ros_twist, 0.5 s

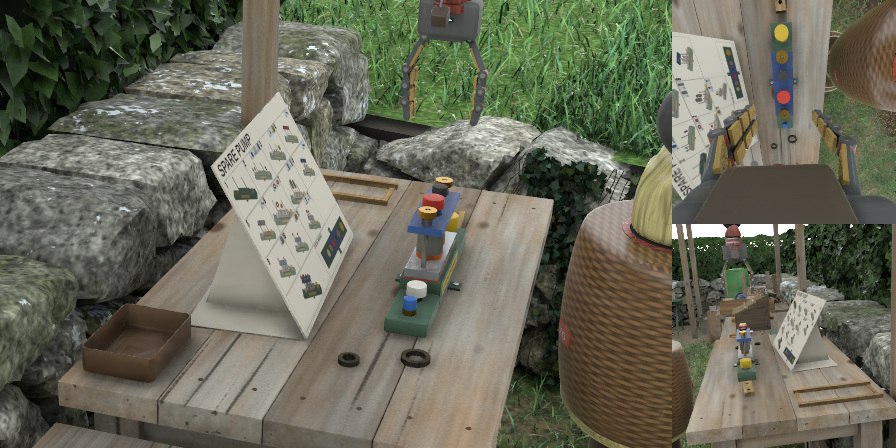R 431 -49 311, 0 0 -100, -94 33 0, 90. Base. Camera 751 1636 804, -9 -92 -38, -100 8 5

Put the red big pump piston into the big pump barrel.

finished: true
